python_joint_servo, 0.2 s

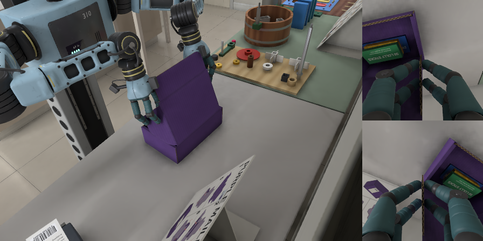R joints 95 34 -91 112 77 -90 -36, 473 -88 965, 30 -7 -95, -38 91 -18, 2, tips 19 -9 131, 19 10 131, -19 9 131, -19 -8 131. L joints 76 46 -70 113 -110 94 134, 497 154 962, 30 -2 -96, 30 95 7, 1, tips 19 5 132, 19 -12 131, -19 -10 131, -19 7 131. Torso joints 661. Base. Camera 917 -492 1486, -47 57 -67, 81 58 -8
right.servo_j([1.662, 0.591, -1.585, 1.947, 1.343, -1.578, -0.631])
right.gripper.move(0.002)
right.move_thumb(0.019, -0.009, 0.131)
right.move_index(0.019, 0.010, 0.131)
right.move_middle(-0.019, 0.009, 0.131)
right.move_ring(-0.019, -0.008, 0.131)
left.servo_j([1.325, 0.802, -1.216, 1.969, -1.925, 1.642, 2.342])
left.gripper.move(0.001)
left.move_thumb(0.019, 0.005, 0.132)
left.move_index(0.019, -0.012, 0.131)
left.move_middle(-0.019, -0.010, 0.131)
left.move_ring(-0.019, 0.007, 0.131)
torso.move(0.661)
base.move(0.000, 0.000, 0.000)

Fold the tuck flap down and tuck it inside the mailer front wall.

right.servo_j([1.649, 0.574, -1.563, 1.912, 1.368, -1.585, -0.515])
right.gripper.move(0.000)
right.move_thumb(0.019, -0.004, 0.129)
right.move_index(0.019, 0.002, 0.128)
right.move_middle(-0.019, 0.000, 0.128)
right.move_ring(-0.019, -0.002, 0.128)
left.servo_j([1.329, 0.779, -1.207, 1.934, -1.903, 1.659, 2.384])
left.gripper.move(0.000)
left.move_thumb(0.019, -0.006, 0.125)
left.move_index(0.019, 0.008, 0.122)
left.move_middle(-0.019, 0.007, 0.122)
left.move_ring(-0.019, -0.010, 0.122)
